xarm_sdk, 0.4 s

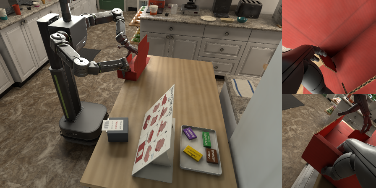R 502 -102 912, -10 6 -99, 3 100 5, 3, tips 12 31 105, 17 47 106, 3 46 105, -11 45 102, -24 43 92. L 529 119 949, 11 -1 -99, -99 11 -11, 81, tips 14 29 91, 17 -95 100, 3 -109 93, -10 -98 98, -24 -94 80. Base. Camera 847 -1320 1757, -13 76 -63, 98 19 3
right.set_servo_cartesian([502.2, -102.1, 911.6, 177.0, -6.0, 178.5])
right.set_gripper_position(33)
right.move_thumb(12.4, 30.5, 104.7)
right.move_index(17.1, 46.6, 105.7)
right.move_middle(3.0, 45.9, 105.2)
right.move_ring(-10.8, 44.6, 101.9)
right.move_little(-23.7, 42.6, 92.0)
left.set_servo_cartesian([528.9, 119.3, 949.3, -173.5, 0.2, -96.3])
left.set_gripper_position(850)
left.move_thumb(13.6, 29.3, 91.0)
left.move_index(17.1, -95.2, 100.2)
left.move_middle(3.0, -109.3, 93.4)
left.move_ring(-10.2, -97.7, 98.1)
left.move_little(-24.1, -94.2, 80.5)
base.move(0.0, 0.0, 0.0)

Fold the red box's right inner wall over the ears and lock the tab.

right.set_servo_cartesian([504.6, -102.3, 911.9, 177.0, -6.1, 174.4])
right.set_gripper_position(0)
right.move_thumb(15.0, 66.4, 83.8)
right.move_index(16.1, 22.5, 92.8)
right.move_middle(3.7, 38.1, 101.3)
right.move_ring(-9.9, 40.1, 100.2)
right.move_little(-22.2, 39.8, 90.8)
left.set_servo_cartesian([529.3, 120.5, 941.7, -173.1, 0.2, -96.4])
left.move_thumb(13.0, 26.3, 93.0)
left.move_index(17.2, -95.1, 100.2)
left.move_middle(3.2, -105.3, 95.3)
left.move_ring(-10.3, -97.1, 97.9)
